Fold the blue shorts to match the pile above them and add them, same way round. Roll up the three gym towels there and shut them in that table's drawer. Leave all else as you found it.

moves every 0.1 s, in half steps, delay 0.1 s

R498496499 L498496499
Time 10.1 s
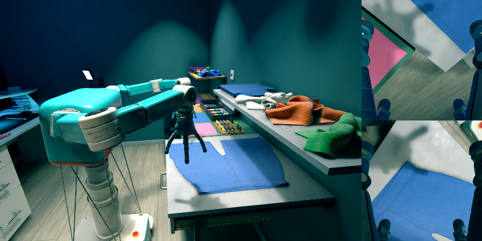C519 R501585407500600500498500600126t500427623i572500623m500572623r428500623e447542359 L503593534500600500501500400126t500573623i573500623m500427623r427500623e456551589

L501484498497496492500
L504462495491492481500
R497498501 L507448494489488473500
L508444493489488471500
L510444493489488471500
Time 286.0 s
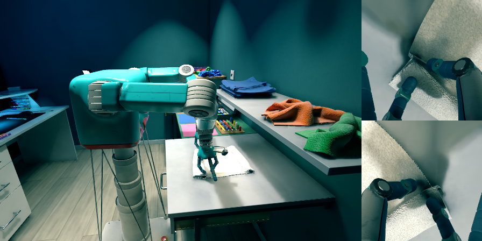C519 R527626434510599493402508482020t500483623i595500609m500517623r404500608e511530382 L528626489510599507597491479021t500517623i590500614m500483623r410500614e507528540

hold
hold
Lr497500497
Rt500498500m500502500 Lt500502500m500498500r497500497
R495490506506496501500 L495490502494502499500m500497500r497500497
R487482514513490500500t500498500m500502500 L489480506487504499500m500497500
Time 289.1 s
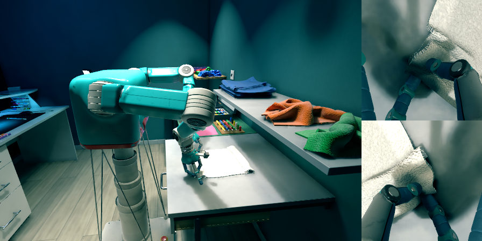C519 R512631436525597500406525478005t500491624i595500609m500510624r404500608e510536380 L517631490526597499594475478013t500516624i592500612m500490625r404500608e507528542

R498502499t500507496m500493496 Lm500509500
Rt500519488i499500501m500476484r502500502 Lt500495498m500513497
Rt500529479i496500503m500465469r504500503 Lt500483491i502500498m500524481r503500503
R500500500t500532474i494500505m500461461r505500504 Lt500473482i499500500m500536464r505500504
Ri495500504r505500504 Lt500471479i497500502m500538456r505500504
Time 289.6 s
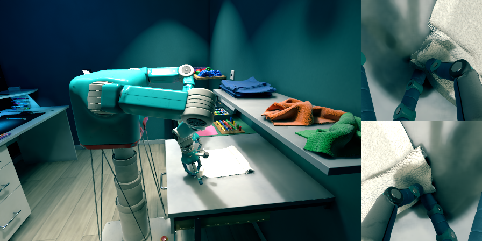C519 R512631436525597500406525478001t500494624i594500611m500508624r406500610e510536380 L517631490525597499594475478002t500514623i592500612m500498626r404500609e507528542

Ri495500504m500461462r505500504 Li497500503m500539458r505500504
Ri495500504r505500504 Li498500502r505500504
Ri495500503r506500504 Li499500501r505500504
Ri497500502r506500504 Li498500501r506500504
Ri498500501r506500503 L500502500r505500504
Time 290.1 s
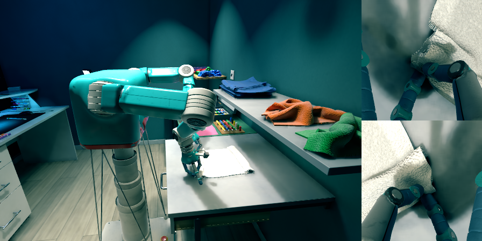C519 R512631436525597500406525478000t500494624i586500617m500508624r413500616e510536380 L517631490525597499594475478000t500511621i587500617m500497625r412500615e507529542

Ri497500502r506500503 Lr504500503
Rr506500503 Li497500502r504500502
Ri497500502 Li496500503r501500501
Ri499500501r504500502 Li496500502
Rr503500502 Li499500500r502500501
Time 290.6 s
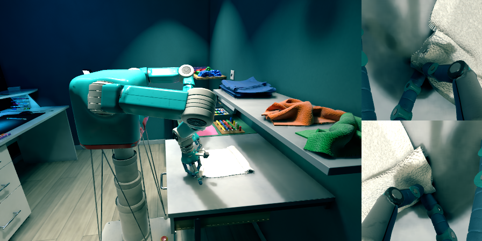C519 R512631436525597500406525478000t500494624i582500619m500508624r422500620e510536380 L517631490525597499594475478000t500511621i583500619m500497625r417500618e507529542

Ri501500499 Li502500498r501500500
Ri502500498
R498500499500502500500 L497498501r502500501
R492492498500504504500 L486492502500500504500r505500503
R487486500500508509500 L475486502500502509500
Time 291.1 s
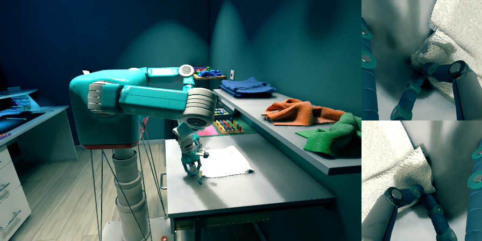C519 R512631436525597500406525478000t500494624i580500620m500508624r424500622e510536380 L517631490525597499594475478000t500511621i580500621m500497625r417500618e507529542

R484484501499510511500 L473482501501502512500
R480482500499508511500 L471482500501500512500t500475481
R478486499500500509500 L469486501500498509500
R478490499501496507500 L466490502501496507500
R477490498501494507500 L464490501501494507500
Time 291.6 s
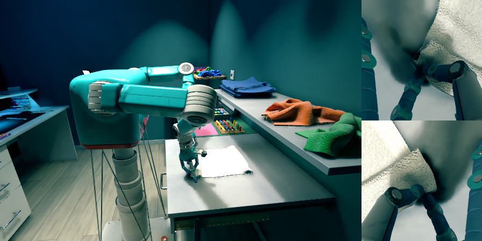C519 R508628436516599499403516484000t500494624i580500620m500508624r424500622e510534379 L509628490516599500596484478000t500510621i580500621m500497625r422500621e507526543

R476490500501494507500t500530475 L465490499498494508500e500494500
R476490500498494508500 L465490499498494508500
R483490499499494511500 L472492503501494512500
R501492498500496520500 L496492503500496518500
R519492498499500526500 L517492501499498526500
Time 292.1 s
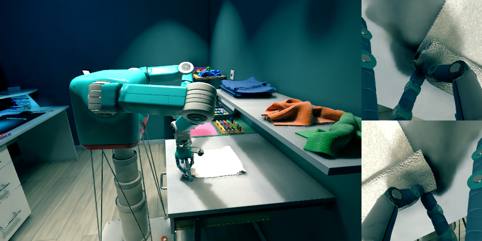C519 R502626436508600500403508478000t500494624i580500620m500508624r424500622e510532378 L500626490508600501598492483000t500510621i580500621m500497625r422500621e507525544

R527490499498500528500 L526492501500500529500
R525492498499500530500 L526492501500500529500
R523494498499500530500 L524494500499500530500
R522496499499500530500 L524496500498500532500
R522496501498500532500 L523496502498500532500
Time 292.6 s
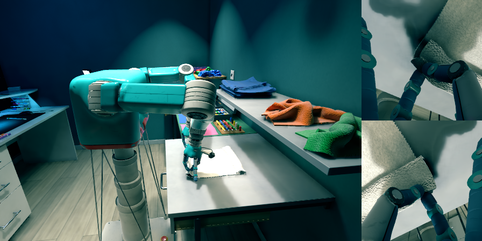C519 R507624436481598499404482478000t500495624i580500620m500508624r424500622e510530378 L506624490481598500597519484000t500510621i580500621m500497625r422500621e507529548

R522498501498500532500 L522498501499500530500
R522502499500500529500 L522502499498502528500t500476482
R522504499500500524500 L522504499500502524500
R522506499500500524500 L522506501500500524500
R520506500499500522500 L522506501499500522500
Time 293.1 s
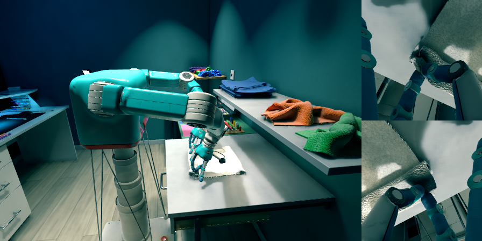C519 R514625436455589499413455479000t500495624i580500620m500508624r424500622e510539381 L512625491454589499588545483000t500509621i580500620m500497625r422500621e506540546

R516508499499500513500 L517508501
R513508500e501508516 L513508500501500503500
R511508501 L512508499
R511506501 L511506501
R504504500
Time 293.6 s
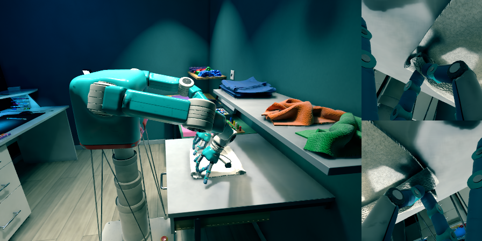C519 R518627436446584498418447479000t500495623i580500620m500508624r424500622e511545387 L516627491445584499583554483000t500509620i580500620m500497625r422500621e506547541

L500500500
hold
hold
hold
hold
R503496499502498492500t500528476i502500499m500461462 L502496501500500491500t500477483m500539459r499500499
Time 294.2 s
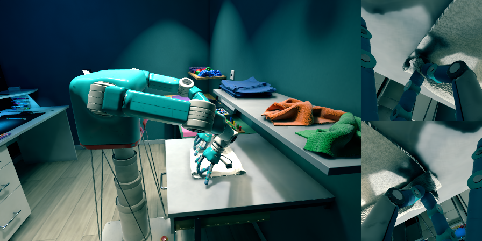C519 R519628436446584498418447479000t500495623i580500620m500508624r424500622e511545387 L517628491446584499583554483000t500509620i580500620m500497625r422500621e505548540

R506494501501498483500t500518485i509500494m500471476r494500497 L504494500500498482500t500485490i506500496m500528474r495500497
R506492501501500478500t500499496i514500490m500494493r488500493 L505492498499498479500t500499499i512500492m500503492r487500491
R506492501501500478500t500487500i511500492m500510499r481500488 L507492499499500478500t500509503i516500488m500486498r486500491
R509492500501500474500t500486501m500513500 L507492499501500474500t500512503m500485498r489500492
R508492502501500470500t500487502i503500497m500514502r491500493e501466487 L509492500501500470500t500512503i507500494m500485499r492500494
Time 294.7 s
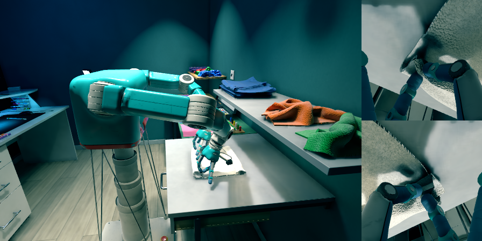C519 R521627436460592499411461478009t500488622i591500613m500511622r410500614e511541384 L520627490461592498591538483010t500514622i591500613m500490622r409500613e506542544

R508492502502500468500t500495500i503500497m500506501e501462489 L506492501502500468500t500504501i503500497m500492501
R507492499502500468500i504500496r497500497e500466491 L506490501501500470500m500498501
R505490498499500469500t500501500 L507490499501500470500t500498500
R504492500499500469500 L504492500502500468500e501458494
R504492500502500468500r497500497 L504490500500500467500e500454485
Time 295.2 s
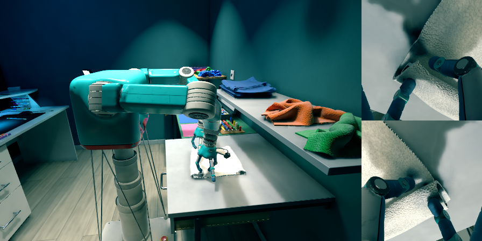C519 R524626436490599499403490478026t500480623i596500609m500520623r406500610e511531381 L523626490490599500598510484026t500520623i596500609m500480623r404500609e507532546

R503492499503500470500r498500498 L503492499500500471500
R500494500501500483500 L501494498501500483500
hold
hold
R500496500 L497498501
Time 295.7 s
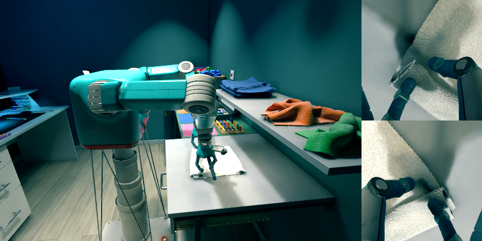C519 R526625436507600500403507478026t500481623i596500608m500520623r406500611e510527381 L524625490507600500598493484025t500519623i596500608m500481623r404500609e507524543

Rr498500498
hold
hold
R493492506500502491500t500499500m500501500r498500498 L493492501499506493500t500502500m500499500
R485486508500502487500 L486486502499510488500
R470488508500500491500t500499500 L479488503
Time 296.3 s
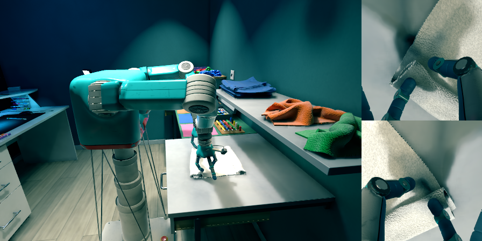C519 R525624436509600500403509478026t500480623i596500608m500520623r407500612e511526381 L524625490509600500598491482026t500519623i596500608m500480623r404500609e507523544

R459494503502500496500r498500498 L473494501
R456498499501500498500 L470498499501500498500
R454498499r498500498 L470498499
R453498500 L467496500
R456500499501500498500 L471498500501500498500
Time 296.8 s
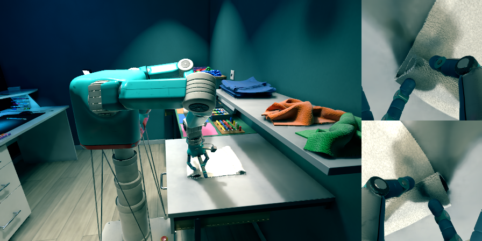C519 R515623437514599500403514478028t500480623i596500608m500521623r409500613e510526381 L517624491513599500597487480028t500521623i596500608m500480623r404500609e507520543

R471512500500500496500 L482512500500500496500
R489526499500500496500 L491528500e503522488
R497534501500500496500 L496534500500500496500e504526486
R497532501 L498532499e501526489
R496518498501500498500 L498518499499500497500
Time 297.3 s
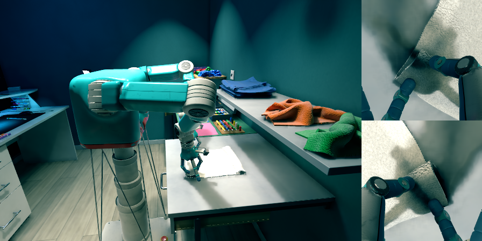C519 R510629437517599500404517478028t500480623i596500608m500521623r410500614e511531382 L513629491516599500597484480028t500521623i596500608m500480623r404500609e507523541

R500504500 Lm500497502
Rm500502501
Lm500495503
R500498500m500503502 L500500500m500494504
R500482500m500504502 L499488502m500493504
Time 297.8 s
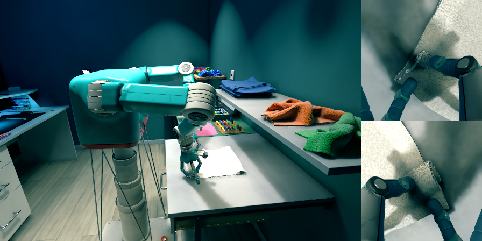C519 R509631437518598501404517478026t500480623i596500608m500519622r410500614e511533382 L513631491517599499596483480025t500521623i596500608m500483621r404500609e507525541

R496468498t500499500 L497474501503500499500
R487474500499500502500 L488478501502502501500m500493503
R478488501m500501500 L480488500
R476496500m500499500 L480496500499502502500m500501499
R478500501501500503500 L480498500m500503498
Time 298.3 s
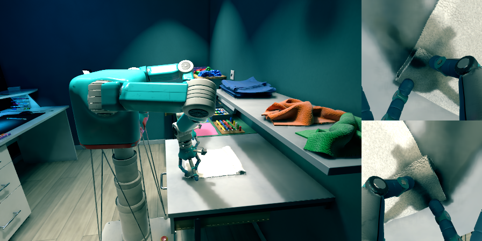C519 R507627437517599500404516478030t500479623i596500608m500522624r410500614e511530382 L510627491517599500596484479032t500521623i596500608m500476625r404500609e507522541

R485508500t500501500 L485508500501502503500
R491516500499502502500 L491516500501502503500
R496522500499504502500 L496522500501502503500
R498520499499504502500 L496520500499502502500
R498510499 L496512500499502502500
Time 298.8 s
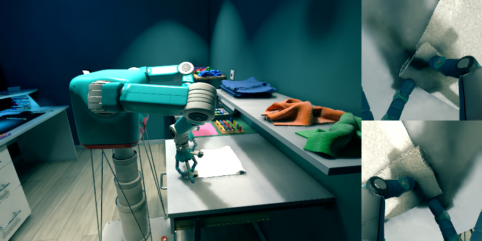C519 R503630437515599500403515480028t500480623i596500608m500521624r410500614e511534382 L508630491515599500596486477028t500520623i596500608m500479623r404500609e507525541

hold
R498502499 Lm500497502
Rm500501500
Rt500504500m500496500r494500495 Lt500496500m500500502
Rt500505500m500495500 L497504501m500502501
Rt500505500 Lt500495500m500502501
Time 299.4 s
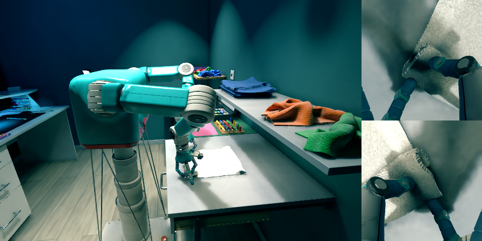C519 R503631437515599500403514481024t500481623i596500608m500518623r408500612e511535383 L507631491514599499596486476024t500520623i596500608m500483622r404500609e507526541

Rt500506499m500496500 L499502502t500495500m500503501
Rt500504499m500496500 Lt500500499
Rt500501499m500495500 Lt500501500m500503501
Rm500495500 Lm500504501
Rm500495500 L499502502m500504500
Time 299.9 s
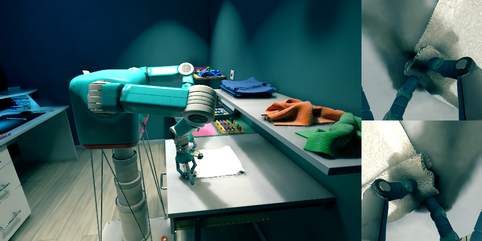C519 R503631437515599500403515481016t500483623i596500608m500513623r404500609e511535383 L507631491514599499596486476019t500519623i596500608m500486623r404500609e507526541

Rm500495500 L499502502m500505500
Rt500500501m500494500 L499502502m500505500
Rm500494499 Lm500505500
Rm500493501 Lm500505500
Rt500500499m500493501 Lm500506500
